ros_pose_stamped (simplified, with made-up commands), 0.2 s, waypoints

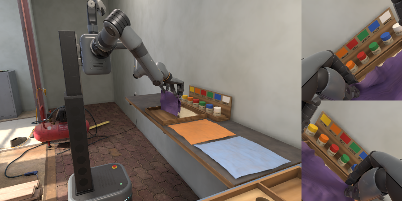R 483 -360 958, 24 0 -97, 96 14 24, 0, tips 17 40 124, 24 53 124, 6 50 126, -14 43 56. L 488 -187 956, 24 -2 -97, -97 6 -24, 0, tips 16 -37 124, 24 -53 126, 6 -51 125, -14 -43 56. Base. Camera -104 -1340 1218, 37 90 -25, 92 -39 -1
right_pose: {position: {x: 0.4834, y: -0.3600, z: 0.9585}, orientation: {x: 0.652, y: 0.748, z: 0.080, w: 0.090}}
right_gripper: {position: 0.0000}
right_thumb: {thumb_x: 0.0166, thumb_y: 0.0396, thumb_z: 0.1242}
right_index: {index_x: 0.0240, index_y: 0.0531, index_z: 0.1244}
right_middle: {middle_x: 0.0056, middle_y: 0.0504, middle_z: 0.1256}
right_ring: {ring_x: -0.0136, ring_y: 0.0433, ring_z: 0.0561}
left_pose: {position: {x: 0.4880, y: -0.1867, z: 0.9556}, orientation: {x: -0.681, y: 0.722, z: -0.091, w: 0.081}}
left_gripper: {position: 0.0000}
left_thumb: {thumb_x: 0.0163, thumb_y: -0.0373, thumb_z: 0.1243}
left_index: {index_x: 0.0239, index_y: -0.0527, index_z: 0.1256}
left_middle: {middle_x: 0.0056, middle_y: -0.0507, middle_z: 0.1249}
left_ring: {ring_x: -0.0136, ring_y: -0.0433, ring_z: 0.0561}
base: {forward: 0.0000, left: 0.0000, turn_left: 0.000}

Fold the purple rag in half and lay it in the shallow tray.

right_pose: {position: {x: 0.4708, y: -0.3602, z: 0.9423}, orientation: {x: 0.660, y: 0.744, z: 0.072, w: 0.081}}
right_thumb: {thumb_x: 0.0196, thumb_y: 0.0611, thumb_z: 0.1156}
right_index: {index_x: 0.0232, index_y: 0.0436, index_z: 0.1207}
right_middle: {middle_x: 0.0056, middle_y: 0.0393, middle_z: 0.1197}
right_ring: {ring_x: -0.0134, ring_y: 0.0428, ring_z: 0.0564}
left_pose: {position: {x: 0.4757, y: -0.1873, z: 0.9392}, orientation: {x: -0.681, y: 0.723, z: -0.084, w: 0.076}}
left_thumb: {thumb_x: 0.0196, thumb_y: -0.0605, thumb_z: 0.1153}
left_index: {index_x: 0.0231, index_y: -0.0386, index_z: 0.1202}
left_middle: {middle_x: 0.0056, middle_y: -0.0417, middle_z: 0.1198}
left_ring: {ring_x: -0.0134, ring_y: -0.0427, ring_z: 0.0563}
